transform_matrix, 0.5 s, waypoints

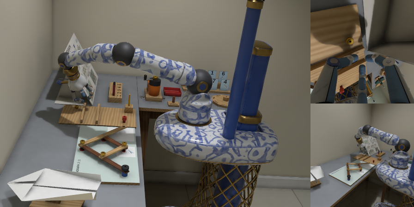R 554 -270 69, -32 -39 -86, -58 -64 50, 22, tips 0 -20 146, 15 9 145, -17 10 145. Base. Camera 420 1538 862, -11 -91 -40, -99 7 10
matrix: 0.747 -0.585 -0.317 0.554 -0.665 -0.638 -0.390 -0.270 0.026 0.501 -0.865 0.069; gripper: 0.022; thumb: 0.000 -0.020 0.146; index: 0.015 0.009 0.145; middle: -0.017 0.010 0.145
base: 0.000 0.000 0.000

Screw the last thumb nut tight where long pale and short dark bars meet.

matrix: 0.914 0.349 -0.208 0.527 0.291 -0.920 -0.264 -0.270 -0.283 0.181 -0.942 0.075; gripper: 0.026; thumb: 0.000 -0.021 0.147; index: 0.018 0.011 0.147; middle: -0.019 0.011 0.146
